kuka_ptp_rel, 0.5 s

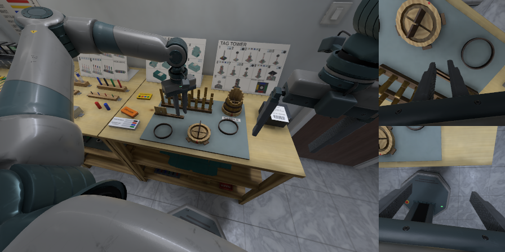R joints 108 35 -75 130 -62 99 -81, 399 -130 245, 0 0 -100, 0 -100 0, 128. L joints 112 47 -110 119 101 -79 -61, 523 232 107, 0 -1 -100, -77 64 -1, 25. Torso joints 599. Base. Camera 127 30 520, 60 24 -76, 37 -93 0

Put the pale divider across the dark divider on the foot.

R: PTP_REL {A1 0.00, A2 0.03, A3 0.01, A4 -0.06, A5 0.01, A6 0.03, A7 -0.08}
L: PTP_REL {A1 2.27, A2 8.13, A3 -3.77, A4 -7.02, A5 -0.38, A6 -2.05, A7 22.34}
